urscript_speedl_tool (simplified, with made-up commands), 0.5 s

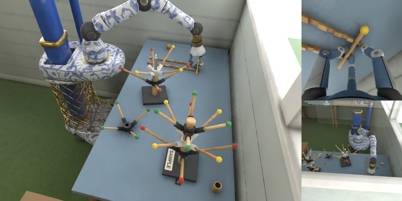R 317 795 1105, 21 98 -6, 95 -21 -24, 21, tips 0 -19 147, 16 10 146, -16 9 147. Base. Camera 819, 1 71 70, 100 -1 0

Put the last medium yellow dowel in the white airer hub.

speedl(in_tool([0.000, 0.000, 0.001, 0.00, 0.00, 0.00]), a=5)
rq_move(236)
set_thumb([0.000, 0.006, 0.000])
set_index([-0.012, -0.007, 0.002])
set_middle([0.009, -0.007, 0.001])
set_base([0.000, 0.000, 0.000])
